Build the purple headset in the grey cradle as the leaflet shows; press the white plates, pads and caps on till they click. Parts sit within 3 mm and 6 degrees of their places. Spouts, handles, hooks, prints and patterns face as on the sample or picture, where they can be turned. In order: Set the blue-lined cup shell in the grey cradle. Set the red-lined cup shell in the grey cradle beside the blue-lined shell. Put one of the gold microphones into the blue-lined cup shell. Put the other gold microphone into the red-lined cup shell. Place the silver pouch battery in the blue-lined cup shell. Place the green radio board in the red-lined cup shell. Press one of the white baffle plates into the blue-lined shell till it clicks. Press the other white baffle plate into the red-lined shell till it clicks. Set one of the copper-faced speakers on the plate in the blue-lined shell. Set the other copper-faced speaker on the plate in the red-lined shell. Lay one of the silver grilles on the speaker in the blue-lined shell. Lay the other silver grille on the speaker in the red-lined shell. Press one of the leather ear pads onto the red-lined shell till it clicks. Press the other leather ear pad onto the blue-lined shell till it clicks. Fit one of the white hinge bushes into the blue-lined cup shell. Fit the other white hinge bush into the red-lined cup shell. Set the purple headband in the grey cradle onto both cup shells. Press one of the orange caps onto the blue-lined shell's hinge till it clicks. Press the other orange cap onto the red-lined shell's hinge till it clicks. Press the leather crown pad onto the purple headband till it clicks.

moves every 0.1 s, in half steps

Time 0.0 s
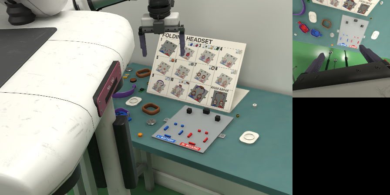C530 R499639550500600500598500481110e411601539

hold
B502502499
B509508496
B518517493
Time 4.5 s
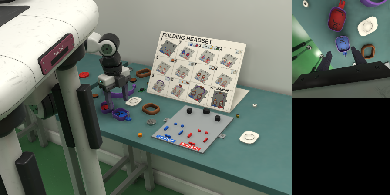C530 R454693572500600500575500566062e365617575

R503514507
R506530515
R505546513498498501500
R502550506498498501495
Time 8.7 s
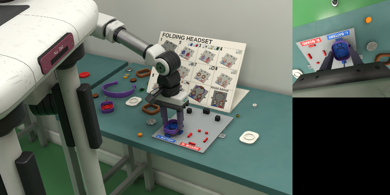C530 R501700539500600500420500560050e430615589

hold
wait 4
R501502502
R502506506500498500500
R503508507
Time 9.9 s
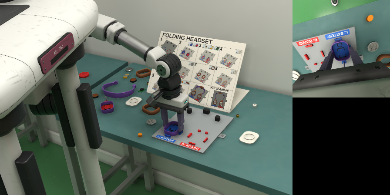C530 R501703540500600500419500559050e430616589

R500506500
hold
hold
R500500500
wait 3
R500500500500500500510
R500500500500500500505
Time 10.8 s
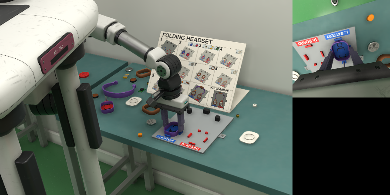C530 R501703540500600500419500559050e431616589

hold
hold
hold
hold
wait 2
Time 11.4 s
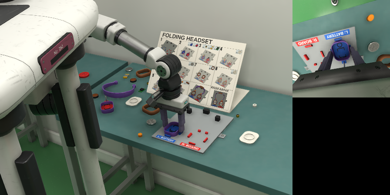C530 R501703540500600500419500559055e431616589

R500486500
R496472501500498500500
R477464518500492500500
R454466537500484500508e428482503
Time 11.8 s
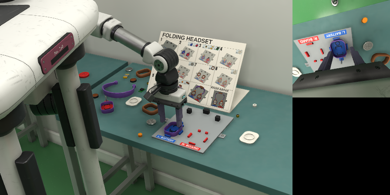C530 R498698543500600500417500556055e427614589

R434476556500478500500e395514511
R420488566500472500500e379526509
R414498570500470500500
R414500570500470500500
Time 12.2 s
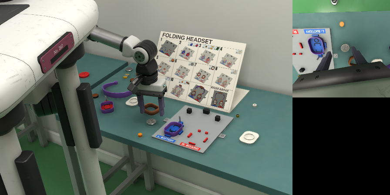C530 R482695556501600500408501539063e403616590

R414500570501470502500
R414500570501470502500
R414500570500470500500
R412500571500470500500
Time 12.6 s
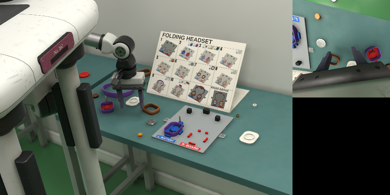C530 R466695569501600500402501520063e379615583

R414500570500468500500
R416502570501470502500
R419504566501472502500
R427506561501474502500
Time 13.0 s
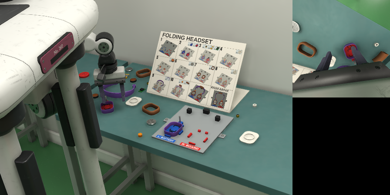C530 R449696583500600500400500499063e362614572

R444508548500480500500
R461510532500486500500
R479508517
R490506508
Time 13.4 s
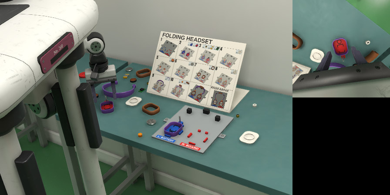C530 R440698591500600500401500488063e355615567

hold
hold
hold
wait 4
R503512497500498500500
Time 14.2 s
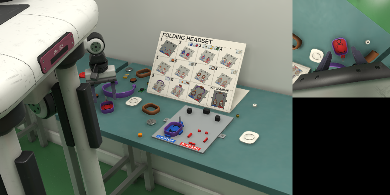C530 R440698591500600500401500488063e355616567

R505522496
R505528496498498501500
R504528499498498501495
R502524499
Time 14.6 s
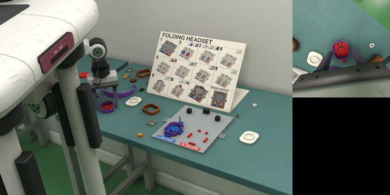C530 R440703590500600500401500486063e357618569

R500518500
R500510500
R500504500502500499495
Re497508499
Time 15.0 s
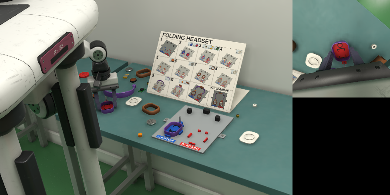C530 R440705590500600500401500486052e357619569

R500500500500500500495
hold
R500500500500500500495
hold
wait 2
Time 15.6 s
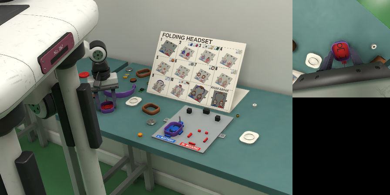C530 R440705590500600500401500486050e356620569

R500484500
R503464497
R516440487500506500500
R535428473500514500500
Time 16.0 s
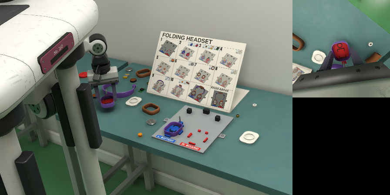C530 R442699589500600500401500487050e357617568

R559438453498520501500
R577460438498522501500
R588480429500524500500
R592492427500524500500
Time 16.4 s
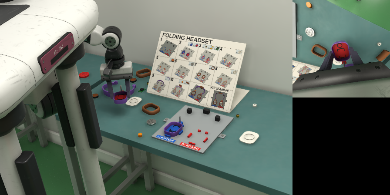C530 R459689576500600500400500505050e368611575

R593500425500524500500e599504556
R593502425499524498500e601538559
R591500426499524498500e608538552
R592500427500524500500e619520541
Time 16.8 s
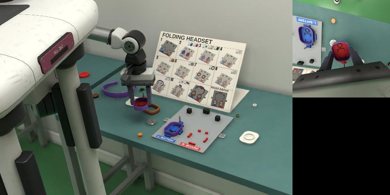C530 R475689562500600500402500520050e390615586

R592500427500524500500e627504528
R594500427499524498500
R592500427499524498500
R592500427500524500500
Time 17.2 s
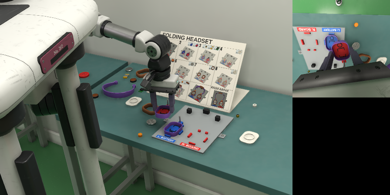C530 R497689545500600500408500539050e417615590

R591502426500524500500
R592508427499524498500
R585522432499522498500
R574536441500520500500
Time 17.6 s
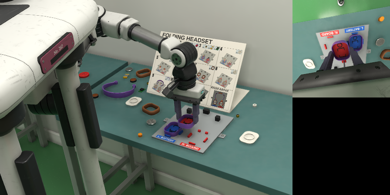C530 R513691532500600500415500552050e443617586

R549546459500516500500
R526546479499510498500
R510534494
R504518499
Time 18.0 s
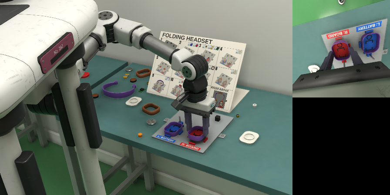C530 R520700526500600500419500559050e453622584

hold
hold
hold
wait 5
R501502502
